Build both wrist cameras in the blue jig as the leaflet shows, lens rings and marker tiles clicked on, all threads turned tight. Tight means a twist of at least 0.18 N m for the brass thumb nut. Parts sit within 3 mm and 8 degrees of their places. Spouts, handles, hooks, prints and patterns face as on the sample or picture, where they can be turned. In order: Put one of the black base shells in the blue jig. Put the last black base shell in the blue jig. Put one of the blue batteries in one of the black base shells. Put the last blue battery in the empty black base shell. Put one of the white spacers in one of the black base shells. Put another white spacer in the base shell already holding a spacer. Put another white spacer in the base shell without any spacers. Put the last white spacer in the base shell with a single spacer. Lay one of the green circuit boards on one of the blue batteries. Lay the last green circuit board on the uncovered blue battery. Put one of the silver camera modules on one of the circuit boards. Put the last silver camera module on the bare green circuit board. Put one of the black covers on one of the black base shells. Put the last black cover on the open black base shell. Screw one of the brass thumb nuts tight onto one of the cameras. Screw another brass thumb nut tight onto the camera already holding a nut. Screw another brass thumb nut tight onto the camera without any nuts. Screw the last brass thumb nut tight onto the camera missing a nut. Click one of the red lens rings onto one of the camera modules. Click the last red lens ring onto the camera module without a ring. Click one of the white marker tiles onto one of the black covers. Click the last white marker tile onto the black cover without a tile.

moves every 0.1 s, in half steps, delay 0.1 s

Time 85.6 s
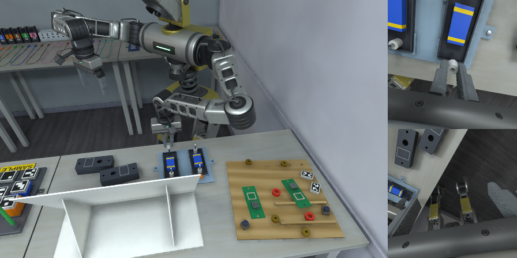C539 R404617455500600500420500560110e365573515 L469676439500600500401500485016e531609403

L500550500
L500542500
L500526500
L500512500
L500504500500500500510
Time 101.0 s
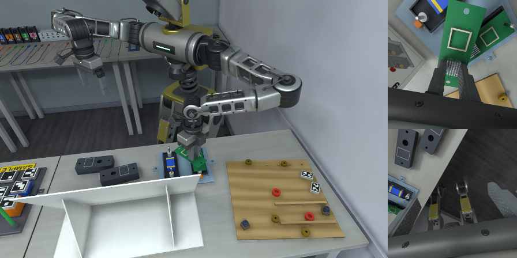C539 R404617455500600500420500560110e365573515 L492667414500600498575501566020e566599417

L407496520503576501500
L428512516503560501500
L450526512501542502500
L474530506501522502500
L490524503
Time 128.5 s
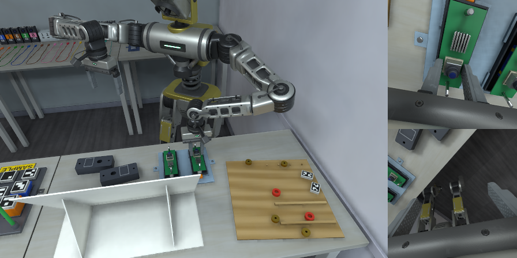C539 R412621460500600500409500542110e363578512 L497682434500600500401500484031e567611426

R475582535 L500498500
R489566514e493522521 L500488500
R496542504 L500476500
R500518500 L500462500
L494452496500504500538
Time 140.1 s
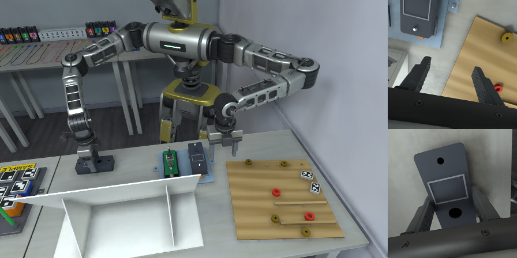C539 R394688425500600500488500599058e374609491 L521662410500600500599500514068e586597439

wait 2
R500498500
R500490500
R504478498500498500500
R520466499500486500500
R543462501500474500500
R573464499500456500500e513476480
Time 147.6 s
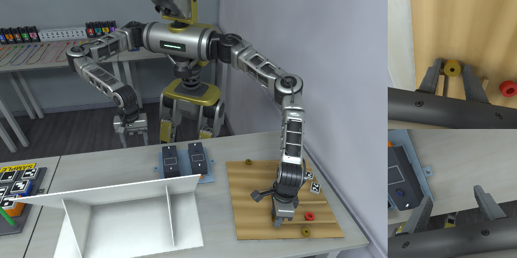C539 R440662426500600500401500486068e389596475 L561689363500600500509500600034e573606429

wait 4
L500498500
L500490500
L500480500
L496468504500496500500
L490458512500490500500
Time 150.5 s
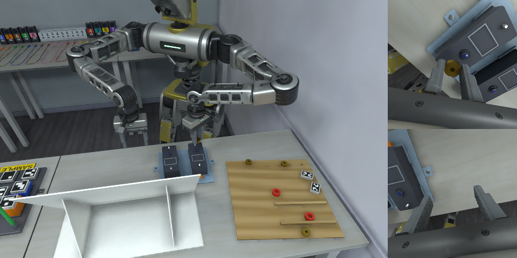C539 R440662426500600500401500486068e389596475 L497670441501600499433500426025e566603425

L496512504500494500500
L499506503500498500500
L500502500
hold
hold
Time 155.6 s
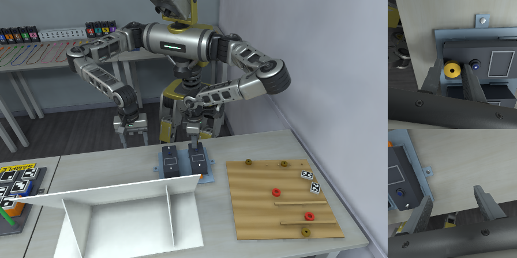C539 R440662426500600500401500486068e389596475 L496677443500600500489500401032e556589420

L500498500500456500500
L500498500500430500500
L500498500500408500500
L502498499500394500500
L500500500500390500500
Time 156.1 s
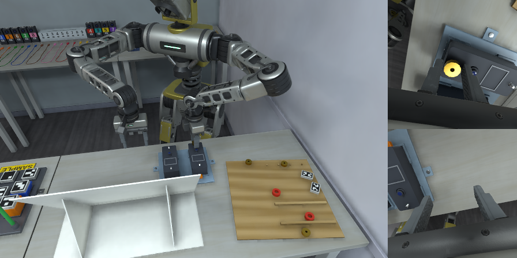C539 R440662426500600500401500486068e389596475 L496676443501600500536500407032e557591420

L500500500500392500500
L500500500498392501500e505512502
L500500500498390501500
L500500500500390500500
L500500500500392500500
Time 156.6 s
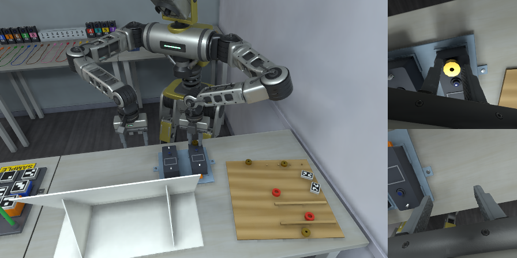C539 R440662426500600500401500486068e389596475 L496676443500600500598500482032e560595421

L500500500500392500500e505510502
L500500500500392500500
L500500500500390500500
L500500500500390500500
L500500500500392500500e506514504
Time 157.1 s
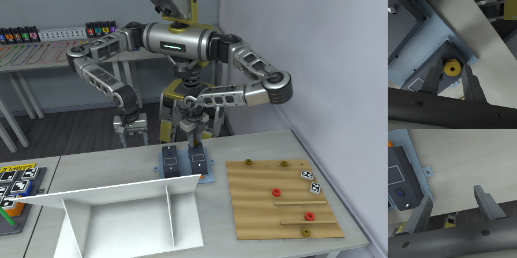C539 R440662426500600500401500486068e389596475 L496676443501600500567500574032e561600422

L500500500500392500500
L500502500501390502500e507512505
L500502500500390500500
L500500500500392500500
L500500500498392501500
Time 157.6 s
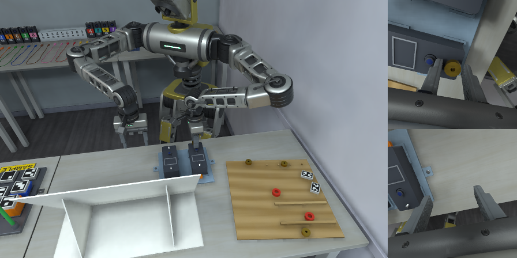C539 R440662426500600500401500486068e389596475 L496676443500600500473500596032e563603423

L500500500500390500500e504508503
L500500500500390500500
L498500501500392500500
L501500502500400500500
L500500500500410500500
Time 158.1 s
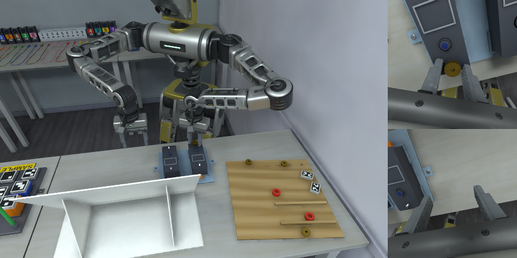C539 R440662426500600500401500486068e389596475 L496676443500600500404500528032e564607424

L500500500500430500500e503504501
L500500500500454500479
L500500500498476501500
hold
hold
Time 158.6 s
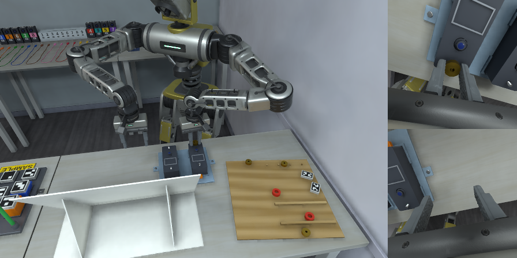C539 R440662426500600500401500486068e389596475 L496676443500600500404500473023e565609425

hold
L500500500500518500500
L500500500500544500500
L500500500500572500500
L500500500500596500500e497482495
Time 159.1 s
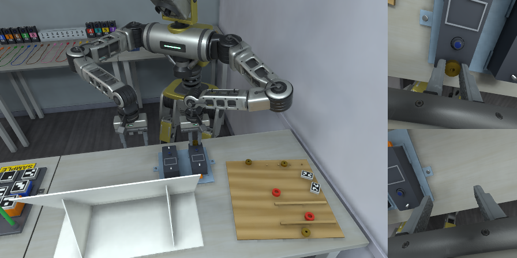C539 R440662426500600500401500486068e389596475 L496676443500600500400500494023e564608424

L500500500500610500500
L500500500500614500500
L500500500500614500500
L500500500500614500500
L500500500500614500500e496484496
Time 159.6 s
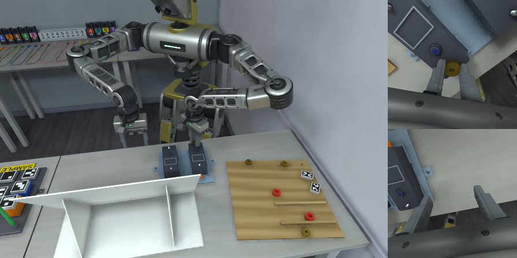C539 R440662426500600500401500486068e389596475 L496676443500600500443500582023e564605423

L500500500500616500500
L500502500500616500500
L500502500500614500500e493482495
L500502500500614500500
L500502500500614500500
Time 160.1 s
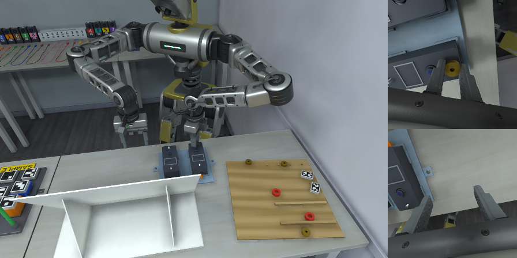C539 R440662426500600500401500486068e389596475 L496676443500600500544500590023e562601422

L499502498500614500500
L499502498500614500500e493480495
L499502498500614500500
L500502500500614500500
L502502499500616500500
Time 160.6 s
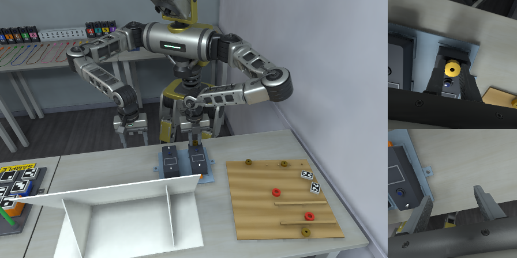C539 R440662426500600500401500486068e389596475 L496676443500600501600500506023e560596421

L502502499500616500500
L500502500498614501500e489480496
L500502500498614501500
L500502500500614500500
L500502500500614500500
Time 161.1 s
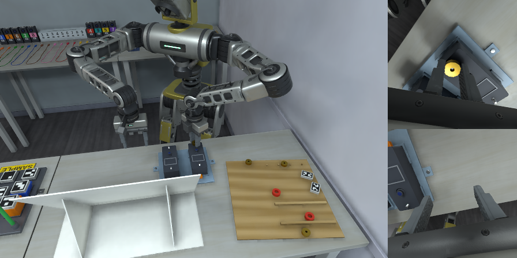C539 R440662426500600500401500486068e389596475 L496676443500600500553500415023e558592420

L500502500498604501500
L500502500500590500500
L500502500500560500500
L500502500498526501500
hold
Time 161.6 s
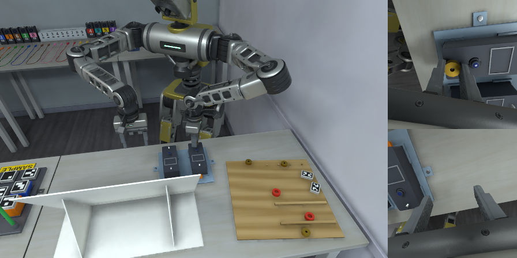C539 R440662426500600500401500486068e389596475 L496676443500600500480500402023e556589420

hold
L500502500500498500510
L500502500500498500509
hold
L500500500498500501500
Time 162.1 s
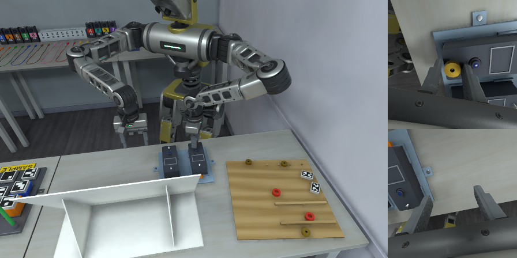C539 R440662426500600500401500486068e389596475 L496677443500600500479500402032e556589420

L500500500498494501500
L500500500500470500500e500500500
L500498500500442500500
L500498500500412500500
L500500500500392500500
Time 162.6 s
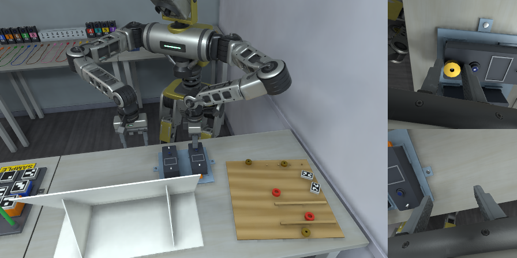C539 R440662426500600500401500486068e389596475 L496676443500600500509500400032e556589420

L499500498500384500500e507512501
L500500500500382500500
L500500500500380500500
L500500500500380500500
L500500500500382500500
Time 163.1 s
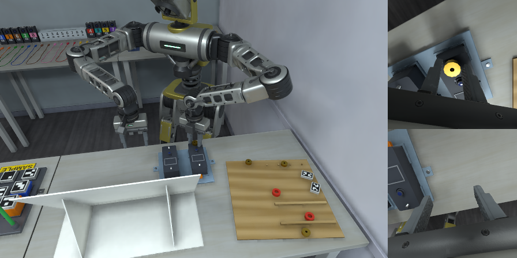C539 R440662426500600500401500486068e389596475 L496676443500600500592500462032e559594421

L500500500500382500500e506516504
L500500500500382500500
L500500500500382500500
L500500500500382500500e506514504
L500500500500380500500
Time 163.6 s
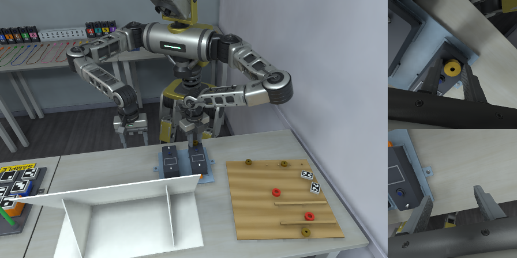C539 R440662426500600500401500486068e389596475 L496676443500600500576500565032e561599422

L500500500500380500500
L500500500500382500500e504510503
L500500500500382500500
L500500500500382500500
L500502500500382500500
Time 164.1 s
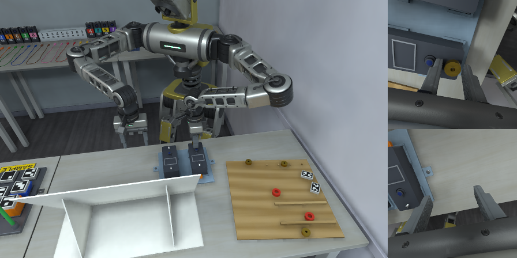C539 R440662426500600500401500486068e389596475 L496676443500600500476500597032e563602423

L500500500500382500500
L500500500500380500500e504508503
L500500500500380500500
L500500500500382500500
L500500500500386500500
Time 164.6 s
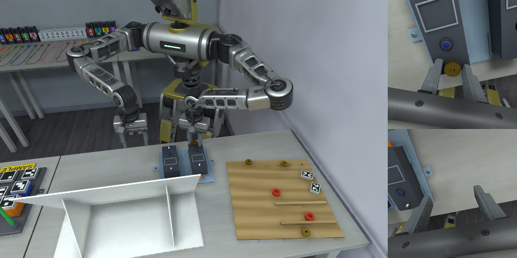C539 R440662426500600500401500486068e389596475 L496676443500600500403500522032e564606424

L500500500498400501500
L500500500498418501500
L500500500500442500500e503504501
L500500500500464500479
L500500500500484500500
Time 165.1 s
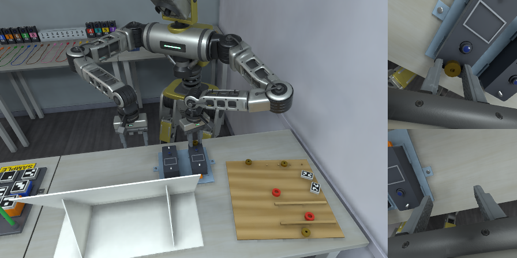C539 R440662426500600500401500486068e389596475 L496676443500600500414500449032e565610425

hold
hold
L500500500500506500500
L500500500500530500500
L498500501500558500500
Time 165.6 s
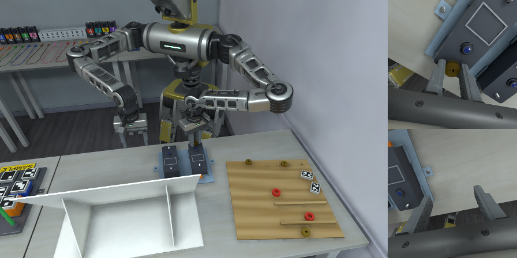C539 R440662426500600500401500486068e389596475 L496676443500600499414500449023e565610425

L500500500500584500500e496484496
L500502500500602500500
L500502500500610500500
L500502500500612500500
L500502500500612500500
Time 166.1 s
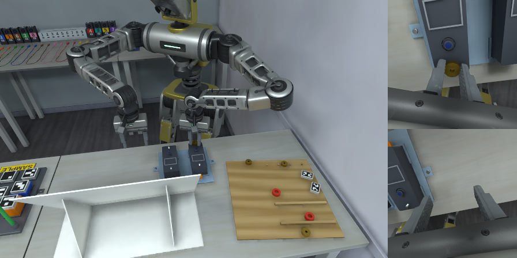C539 R440662426500600500401500486068e389596475 L496676443499600500405500533023e564607424

L500502500500610500500e493482495
L500502500499610498500
L502502499499612498500
L502502499500612500500
L502502499499610498500
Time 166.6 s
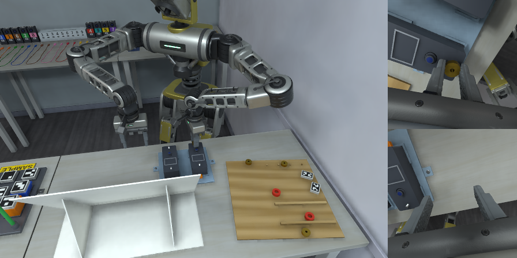C539 R440662426500600500401500486068e389596475 L496676443499600500480499598023e563603423

L502502499499610498500e490484494
L502502499500612500500
L502502499499612498500
L501502497497612499500e493484495
L501502497498612501500
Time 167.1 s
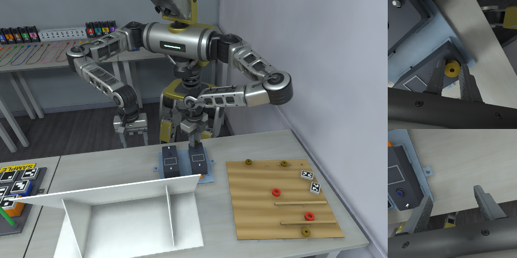C539 R440662426500600500401500486068e389596475 L496676443500600501574499567023e562600422

L501502497498610501500
L501502497498610501500e489484496
L500502496498612501500
L498502496498612501500
L498502496498612501500
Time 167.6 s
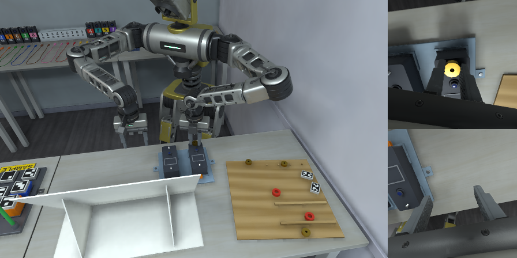C539 R440662426500600500401500486068e389597475 L496677443500600501596500471023e560595421

L498502496498610501500e489482496
L499502498498610501500
L499502498500612500500
L499502498500608500500
L499502498501594502500
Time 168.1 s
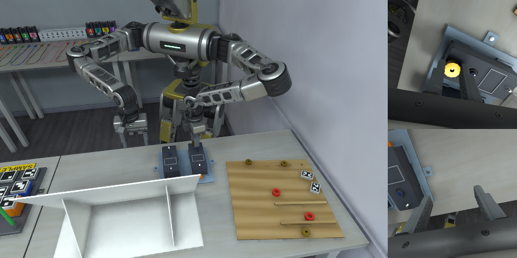C539 R440662426500600500401500486068e389596475 L496677443501600500524500403023e557591420

L499502498501576502500e491486500
L500502500500544500500
hold
hold
L498502501500498500510
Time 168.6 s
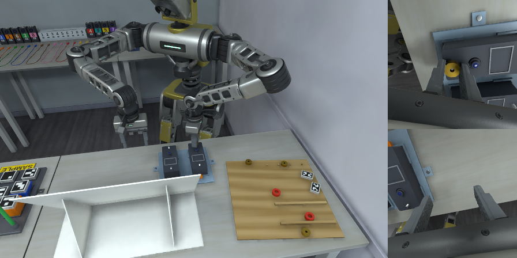C539 R440662426500600500401500486068e389596475 L496677443500600500479500402023e555588420

L498502501500498500509
hold
L500500500500484500500
L500500500500456500500
L500500500500426500500
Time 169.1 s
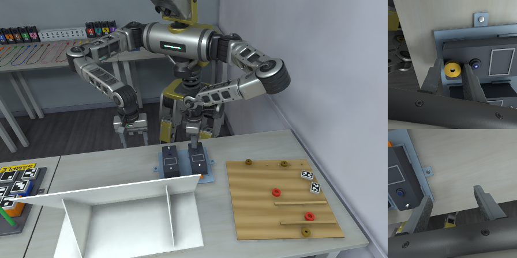C539 R440662426500600500401500486068e389596475 L496677443501600500488500401032e555588420

L500500500498400501500
L500498500498386501500
L500498500500382500500e510512502
L500500500500382500500
L500500500500382500500
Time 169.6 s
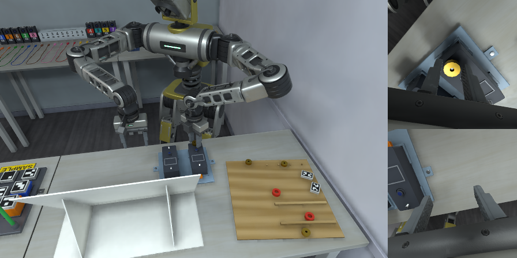C539 R440662426500600500401500486068e389596475 L496677443501600500575499434032e558593420

L500500500500382500500
L502500499500380500500
L500500500498380501500e508512503
L500500500498382501500
L498500501500382500500
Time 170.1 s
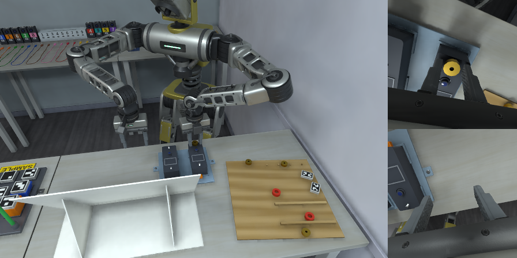C539 R440662426500600500401500486068e389596475 L496677443500600500593500538032e560597421

L500502500500382500500
L500502500500382500500e506516504
L500500500501382502500
L500500500500380500500
L500500500500380500500e504510503
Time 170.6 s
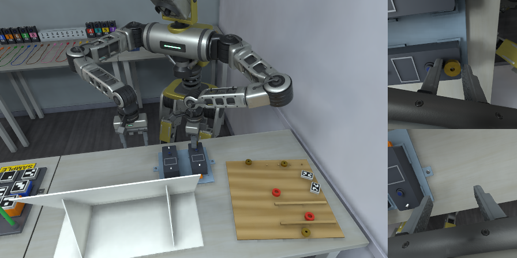C539 R440662426500600500401500486068e389596475 L496677443500600500509500600032e562602422

L500500500500382500500
L500500500500382500500
L500500500500382500500
L500500500500382500500e504514504
L500500500498382501500
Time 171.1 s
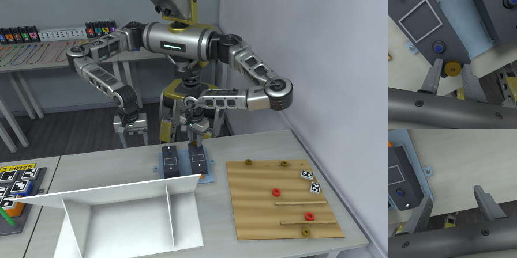C539 R440662426500600500401500486068e389596475 L496677443500600500415500553032e564606424

L500500500498382501500
L500500500501390502500e504508504
L500500500501406502500
L500500500500430500500
L500500500500454500479
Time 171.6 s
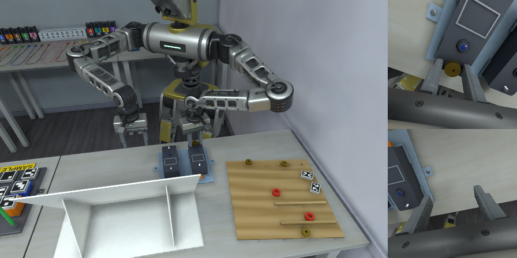C539 R440662426500600500401500486068e389596475 L496677443500600500409500459032e565609425

L500500500500476500500
hold
L500500500500498500500
L500500500500500500500
L500500500500518500500
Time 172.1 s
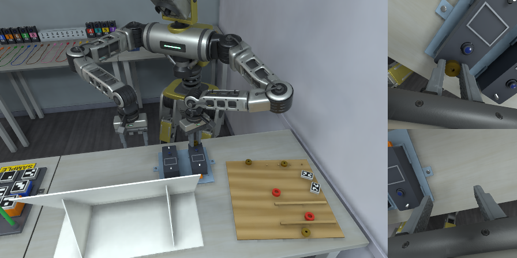C539 R440662426500600500401500486068e389596475 L496677443500600500417500445023e565610425

L500500500500544500500
L500500500500572500500
L500502500500594500500e496486496
L500502500500604500500
L500502500500608500500
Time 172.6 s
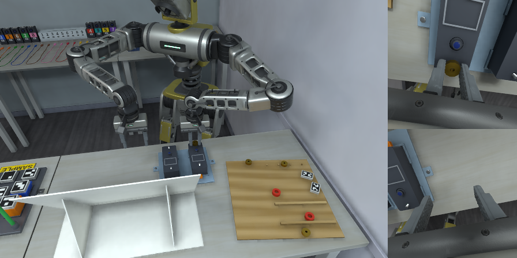C539 R440662426500600500401500486068e389596475 L496677443500600500400500501023e565608425

L500502500500610500500
L500502500500610500500e493484495
L500502500500610500500
L500502500500608500500
L500502500500608500500
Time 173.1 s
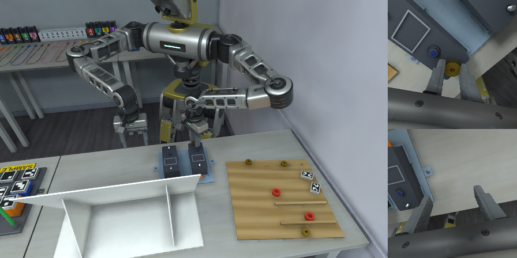C539 R440662426500600500401500486068e389596475 L496677443500600500448499585023e564605423

L502502499500610500500e496484496
L502502499498610501500
L500502500498610501500
L500502500499610498500e489482492
L499502498498612501500
